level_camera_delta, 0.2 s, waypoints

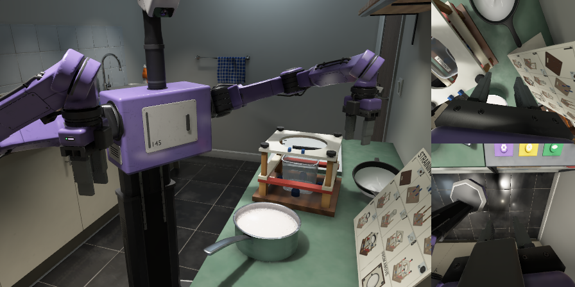R -246 276 575, 0 100 0, -17 0 -99, 42. L 419 305 917, -1 100 -3, 43 -2 -90, 50. Base. Camera 578, -1 32 95, 100 2 0

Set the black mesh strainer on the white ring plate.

R502500501500500500500 L501500501500500500500 B500500479
